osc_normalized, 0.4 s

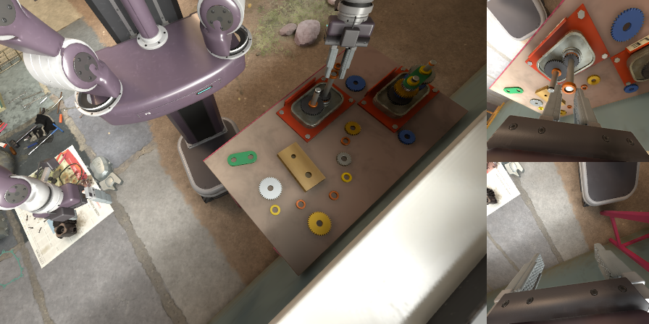R 284 -362 861, 0 0 -100, 0 100 0, 94. L 271 402 969, 32 -21 -92, 56 83 0, 25. Base. Camera 567 42 1453, -34 7 -94, 42 91 -8

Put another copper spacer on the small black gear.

[0.000, 0.000, 0.000, 0.000, 0.000, 0.000, -1.00, -0.004, 0.002, -0.152, 0.000, 0.000, 0.000, 1.00, 0.000, 0.000, 0.000]
